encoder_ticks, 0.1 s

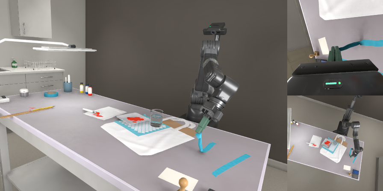R joints -24 44 59 150 -60 135, 685 241 128, 47 -26 -84, -86 10 -51, 1. Torso joints 453. Camera 1458 490 450, -79 -57 -23, -59 80 7
1771,2547,2719,3758,1370,3588,1,453

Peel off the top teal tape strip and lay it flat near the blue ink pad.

1775,2583,2671,3751,1345,3590,0,453
